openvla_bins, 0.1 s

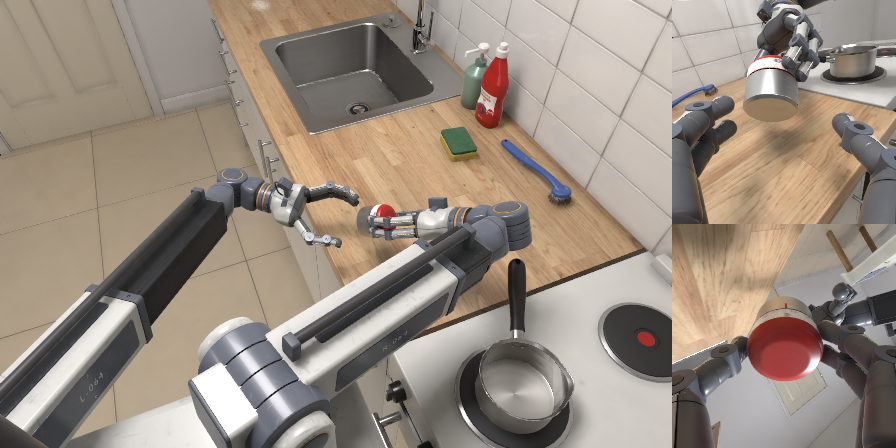R 97 -6 969, -76 -4 65, -64 23 -74, 54, tips 0 -36 145, 12 35 146, -12 36 146. L 14 -9 995, 94 27 -20, -33 84 -42, 83, tips 0 51 146, 12 -50 147, -12 -50 147. Camera 1755, -4 -66 -75

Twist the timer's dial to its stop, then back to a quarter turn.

125 129 128 128 128 128 81 128 128 128 128 128 128 128 128 128 133 129 127 128 128 128 169 128 128 128 128 128 128 128 128 128
